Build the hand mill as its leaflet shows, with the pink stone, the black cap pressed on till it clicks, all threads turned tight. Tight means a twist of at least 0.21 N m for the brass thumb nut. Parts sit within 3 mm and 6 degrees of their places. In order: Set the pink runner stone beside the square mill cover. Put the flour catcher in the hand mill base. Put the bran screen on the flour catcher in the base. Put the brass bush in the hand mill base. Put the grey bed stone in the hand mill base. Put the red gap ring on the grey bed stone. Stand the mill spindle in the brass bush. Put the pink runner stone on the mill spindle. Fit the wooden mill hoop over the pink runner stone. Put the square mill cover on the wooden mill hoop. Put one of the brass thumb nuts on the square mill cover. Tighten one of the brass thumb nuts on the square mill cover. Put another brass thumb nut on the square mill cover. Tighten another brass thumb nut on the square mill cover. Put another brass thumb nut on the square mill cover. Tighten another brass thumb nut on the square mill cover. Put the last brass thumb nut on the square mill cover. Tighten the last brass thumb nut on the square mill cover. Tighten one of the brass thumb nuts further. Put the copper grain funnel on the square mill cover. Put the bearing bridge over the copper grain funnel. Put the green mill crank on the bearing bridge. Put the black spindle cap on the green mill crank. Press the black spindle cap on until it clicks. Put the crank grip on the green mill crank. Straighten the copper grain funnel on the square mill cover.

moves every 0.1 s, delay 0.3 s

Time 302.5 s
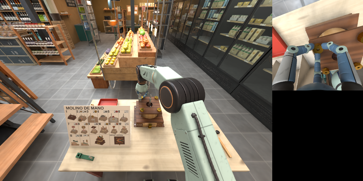C541 R511637384500600500564500423021t500481645i517510645m485508645e537551304 E500541

hold
Rt500521488i473481480m528487481
Rt500508497i490493495m511495495
Rt500499500i501500500m499500500
Rt500497500i502501500m498502500
R501499501500495500500t500496500i503502500m497502500
R500500500500476500500
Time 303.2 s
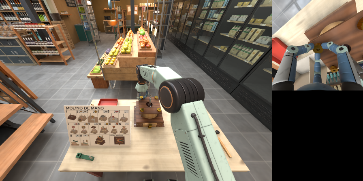C541 R511637384500600499549499413023t500481645i518510646m485508645e537551304 E500541

R500500500500457500500t500499500i502501500
R500500500500448500500i501500500
R500500500500445500500m500500499
R500500500500444500500
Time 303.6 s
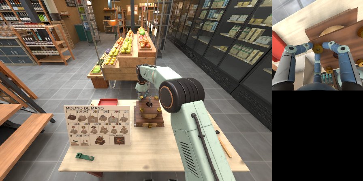C541 R511637384500600500569499427031t500477645i521512646m481510646e537551304 E500541

R500500500500445500500t500499500m498502500
R500500500500444500500m498502500
R500500500500444500500
R500500500500445500500t500498501i501501501m498501501
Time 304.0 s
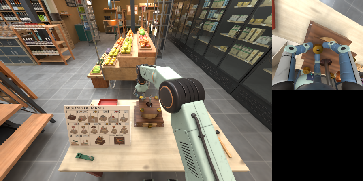C541 R511637384500600500600500501031t500477645i522512646m480511645e537551304 E500541

R500500500500445500500t500498501m498501501
R500500500500444500500t500497501i502501501
R500500500500445500500
R500500500500444500500
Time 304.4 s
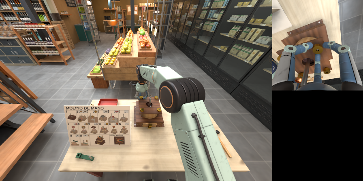C541 R511637384500600500566500575035t500475646i522513646m478513646e537551304 E500541

R500500500500444499500
R500500500500445499500
R500500500500444500500
R500500500500444500500
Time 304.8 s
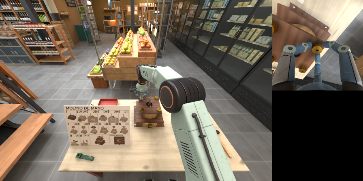C541 R511637384500600500489500599038t500473646i523513647m477513646e537551303 E500541

R500500500500445499500
R500500500500445499500
R500501500500444500500
R500500500500444500500
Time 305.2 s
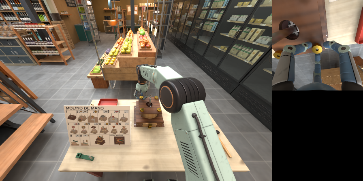C541 R511637384500600500418500558038t500473646i524513647m477513646e537551303 E500541

R500500500500445499500
R500500500500444499500
R500500500500444500500
R500500500500445500500
